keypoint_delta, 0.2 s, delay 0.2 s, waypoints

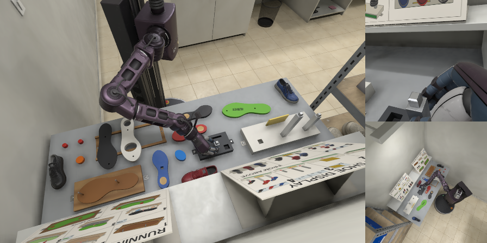R 110 769 363, 71 67 20, 27 0 -96, 16, tips 13 24 105, 18 52 106, 4 54 106, -10 46 102, -23 48 92. Base. Camera 1640, -4 84 54, 100 4 0

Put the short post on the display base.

R501486499504501488496501516t501511497i500493498m500497499r500500500l500500500 B500500500
